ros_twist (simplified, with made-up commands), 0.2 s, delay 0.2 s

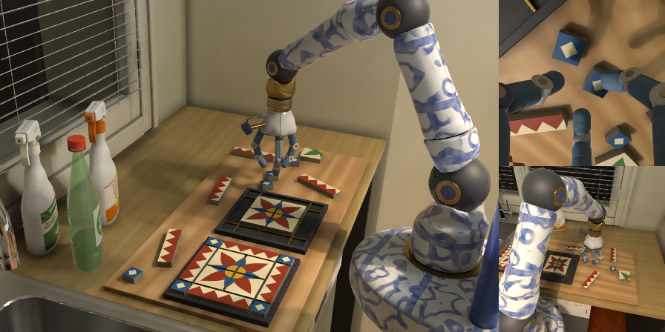R 505 -58 62, 1 1 -100, 61 -79 -1, 38, tips 0 -26 146, 24 14 146, -23 13 146. Base. Camera -154 1077 725, 48 -75 -45, -83 -56 4

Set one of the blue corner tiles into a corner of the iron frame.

twist: {linear: {x: 0.001, y: -0.006, z: -0.005}, angular: {x: -0.03, y: -0.01, z: 0.02}}
gripper: {position: 0.040}
thumb: {thumb_x: 0.000, thumb_y: 0.000, thumb_z: 0.000}
index: {index_x: 0.000, index_y: 0.000, index_z: 0.000}
middle: {middle_x: 0.000, middle_y: 0.000, middle_z: 0.000}
cmd_vel: {linear: {x: 0.000, y: 0.000}, angular: {z: 0.00}}
